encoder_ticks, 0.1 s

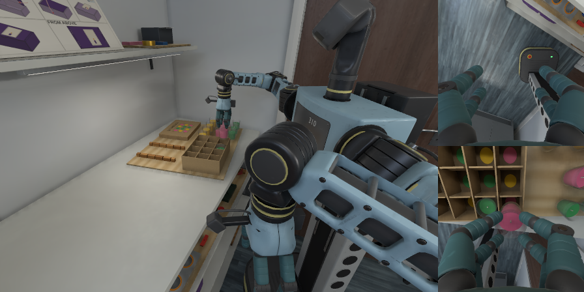R joints 85 101 -73 129 -82 99 -42, 323 -391 169, 0 0 -100, -33 -94 0, 21, tips 20 -18 130, 19 19 130, -19 18 130, -19 -19 130. L joints 122 89 -101 131 -75 106 -47, 331 330 209, 0 0 -100, 0 -100 0, 76, tips 19 46 131, 19 -46 131, -19 -46 131, -19 46 131. Torso joints 701. Base. Camera 423 534 555, -7 -87 -48, -100 8 1
3015,3197,1218,3517,1118,3172,1570,21,20,-18,130,19,19,130,-19,18,130,-19,-19,130,3436,3065,901,3534,1190,3250,1515,76,19,46,131,19,-46,131,-19,-46,131,-19,46,131,701,0,0,2048

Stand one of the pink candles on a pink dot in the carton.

3007,3200,1208,3519,1110,3157,1568,6,19,-5,125,19,-3,121,-19,-3,121,-19,4,121,3436,3064,901,3533,1189,3249,1515,76,19,46,131,19,-46,131,-19,-47,132,-19,47,131,701,0,0,2048
